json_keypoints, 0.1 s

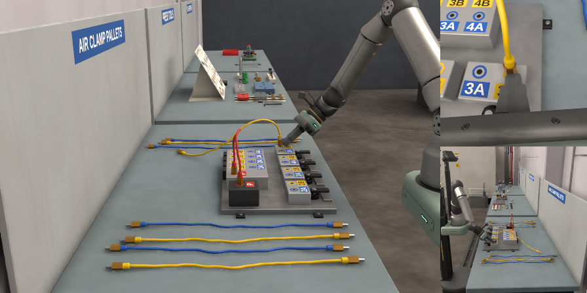R 418 -412 66, 74 12 -66, 17 -99 0, 0. Base. Camera 587 1189 552, 3 -95 -30, -100 -3 -2
{"arm": {"points": [329.8, -426.7, 145.3, 416.7, -401.9, 65.7, 420.1, -421.6, 65.8]}, "base": [0.0, 0.0, 0.000]}

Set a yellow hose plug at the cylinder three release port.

{"arm": {"points": [331.6, -426.4, 146.1, 418.6, -401.4, 66.7, 422.0, -421.1, 66.7]}, "base": [0.0, -0.1, 0.000]}
